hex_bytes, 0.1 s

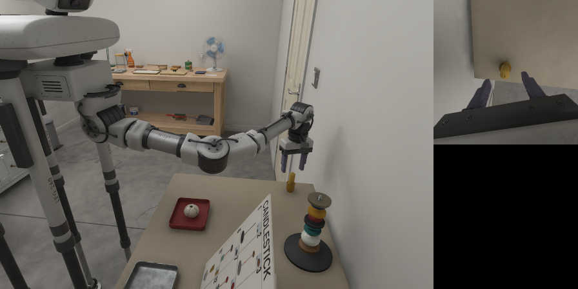R 294 511 834, 0 100 0, -98 0 -22, 65. Base. Camera 617, 0 44 90, 100 0 0

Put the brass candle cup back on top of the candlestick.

80A7F7849800800800686800800800
